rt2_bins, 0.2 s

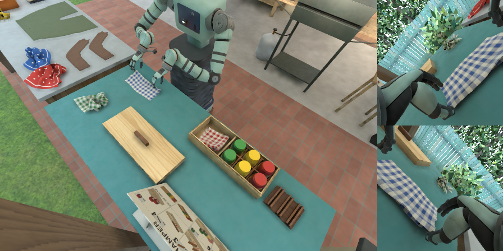R 475 -118 837, 17 0 -99, 99 0 17, 47, tips 12 10 105, 17 70 105, 3 70 105. L 480 93 836, 17 0 -99, -99 0 -17, 48, tips 13 -9 104, 18 -69 105, 3 -70 105. Base. Camera 1006 773 1646, -45 -33 -83, -68 73 7

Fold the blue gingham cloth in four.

0 128 127 136 128 134 128 104 128 128 128 128 128 128 128 128 128 127 128 136 128 134 128 103 128 128 128 128 128 128 128 128 128 128 128 128
